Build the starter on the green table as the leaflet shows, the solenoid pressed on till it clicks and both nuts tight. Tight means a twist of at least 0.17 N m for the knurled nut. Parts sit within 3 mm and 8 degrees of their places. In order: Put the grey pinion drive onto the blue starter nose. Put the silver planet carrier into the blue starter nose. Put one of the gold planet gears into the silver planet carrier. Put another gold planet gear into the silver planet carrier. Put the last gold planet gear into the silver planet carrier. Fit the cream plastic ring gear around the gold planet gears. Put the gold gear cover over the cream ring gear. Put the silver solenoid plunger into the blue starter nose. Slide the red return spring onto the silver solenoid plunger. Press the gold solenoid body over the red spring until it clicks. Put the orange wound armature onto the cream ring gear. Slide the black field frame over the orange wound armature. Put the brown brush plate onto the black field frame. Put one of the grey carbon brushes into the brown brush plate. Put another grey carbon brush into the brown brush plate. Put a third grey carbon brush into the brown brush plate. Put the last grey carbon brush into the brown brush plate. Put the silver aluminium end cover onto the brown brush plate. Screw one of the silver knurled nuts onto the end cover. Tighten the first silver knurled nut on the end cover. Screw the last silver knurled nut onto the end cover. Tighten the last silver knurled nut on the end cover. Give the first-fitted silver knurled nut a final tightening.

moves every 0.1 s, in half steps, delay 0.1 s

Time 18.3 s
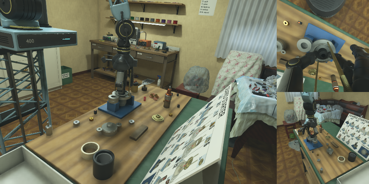C523 R489581441501600503514497599025t500476675i530595676m500524678r470595676e445405431

R500506500
Rt500508498
hold
Rt500506499m500486496
R499506497t500502500m500495499
Rt500499500m500501500
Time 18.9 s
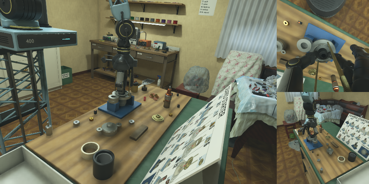C523 R489581441501600503514497599025t500476675i530595676m500524678r470595676e445405432

hold
R500506500t500498500m500501500
Rt500497500m500501500
Rt500494501m500503501
Rt500489502i500510495m500508501r500510495
